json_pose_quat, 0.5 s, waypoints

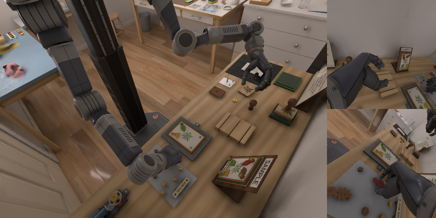R 505 -171 819, 0 0 -100, -10 99 0, 17, tips 15 24 124, 15 70 126, 7 43 74, -10 40 66, -22 39 59. L 595 241 1000, 1 -80 -60, -100 -1 0, 40, tips 15 -20 124, 24 -74 126, 7 -75 126, -10 -40 66, -22 -39 60. Base. Camera 723 -316 1484, -50 39 -77, 71 70 -11
{"right": {"position": [0.505, -0.171, 0.819], "rotation": [0.002, -0.050, 0.999, 0.002], "gripper": 0.017, "thumb": [0.015, 0.024, 0.124], "index": [0.015, 0.070, 0.126], "middle": [0.007, 0.043, 0.074], "ring": [-0.010, 0.040, 0.066], "little": [-0.022, 0.039, 0.059]}, "left": {"position": [0.595, 0.241, 1.000], "rotation": [0.313, 0.637, -0.629, 0.318], "gripper": 0.040, "thumb": [0.015, -0.020, 0.124], "index": [0.024, -0.074, 0.126], "middle": [0.007, -0.075, 0.126], "ring": [-0.010, -0.040, 0.066], "little": [-0.022, -0.039, 0.060]}, "base": [0.000, 0.000, 0.000]}

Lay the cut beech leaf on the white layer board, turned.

{"right": {"position": [0.505, -0.171, 0.818], "rotation": [0.001, -0.050, 0.999, 0.002], "gripper": 0.006, "thumb": [0.015, 0.032, 0.124], "index": [0.016, 0.060, 0.126], "middle": [0.006, 0.043, 0.074], "little": [-0.021, 0.040, 0.059]}, "left": {"position": [0.596, 0.241, 1.000], "little": [-0.021, -0.039, 0.059]}}
